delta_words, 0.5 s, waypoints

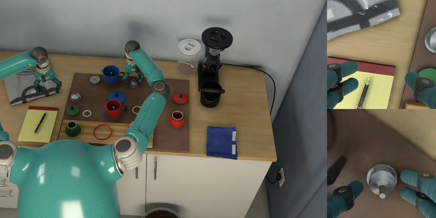R -90 1514 1397, 1 100 1, 83 -1 55, 44, tips 0 -31 145, 12 31 146, -12 30 146. L -489 1443 1253, 0 100 -1, 100 0 6, 56, tips 0 37 145, 12 -36 146, -12 -36 147. Base. Camera 1551, 3 78 63, 100 -4 0

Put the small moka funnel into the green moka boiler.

R down 10 tipaway 0 close 2t500501501i500499501m500499501 L right 0 open 1t500501500i500499500m500499500 B500500500
